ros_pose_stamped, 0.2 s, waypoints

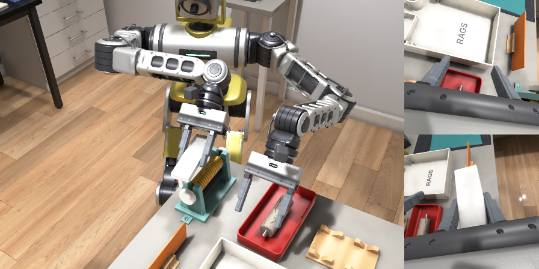R 551 55 965, 74 -18 -65, -24 -97 0, 43. L 658 213 925, 66 -26 -71, -36 -93 0, 77. Base. Camera 1227 188 1599, -77 -12 -63, -15 99 -2
right_pose: {position: {x: 0.5509, y: 0.0550, z: 0.9648}, orientation: {x: 0.901, y: -0.108, z: 0.417, w: 0.049}}
right_gripper: {position: 0.0434}
left_pose: {position: {x: 0.6579, y: 0.2132, z: 0.9250}, orientation: {x: 0.909, y: -0.169, z: 0.375, w: 0.072}}
left_gripper: {position: 0.0774}
base: {forward: 0.0000, left: 0.0000, turn_left: 0.000}

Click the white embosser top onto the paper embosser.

right_pose: {position: {x: 0.5206, y: 0.0732, z: 0.9523}, orientation: {x: 0.893, y: -0.162, z: 0.414, w: 0.074}}
right_gripper: {position: 0.0322}
left_pose: {position: {x: 0.6579, y: 0.2133, z: 0.9261}, orientation: {x: 0.907, y: -0.170, z: 0.378, w: 0.071}}
left_gripper: {position: 0.0804}
